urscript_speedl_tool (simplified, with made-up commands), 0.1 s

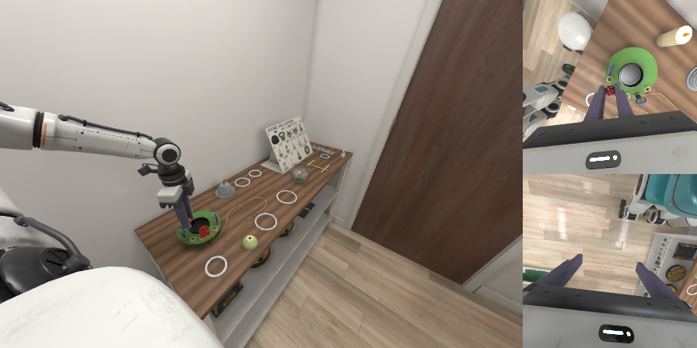R 378 214 -113, 0 100 0, -76 0 64, 128. L -250 449 416, 0 100 0, -1 0 100, 22. Base. Head 40 32. Camera 590, 0 53 85, 100 0 0

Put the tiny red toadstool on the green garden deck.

right: speedl(in_tool([0.000, 0.000, 0.000, 0.00, 0.00, 0.00]), a=5)
right: rq_move(0)
left: speedl(in_tool([0.005, -0.005, 0.130, 0.00, 0.00, 0.04]), a=5)
left: rq_move(254)
set_base([0.000, 0.000, 0.00])
set_head([0.00, 0.00])
